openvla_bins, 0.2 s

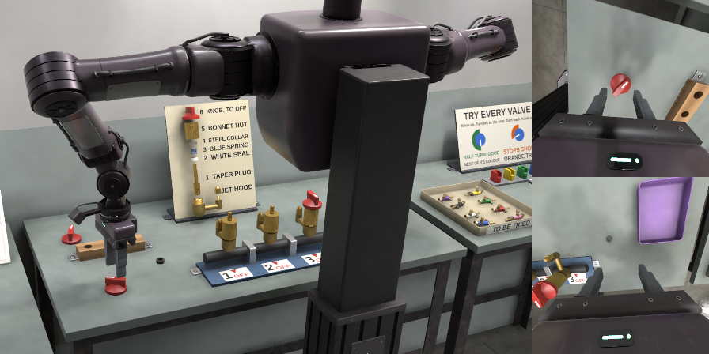R 251 10 1884, -6 92 40, 90 -12 42, 64. L -330 195 1600, -6 92 40, -56 -36 75, 47. Base. Camera 896, 6 -92 -40

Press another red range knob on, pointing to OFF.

128 128 128 128 128 128 149 127 141 134 129 125 126 109 128 128 128
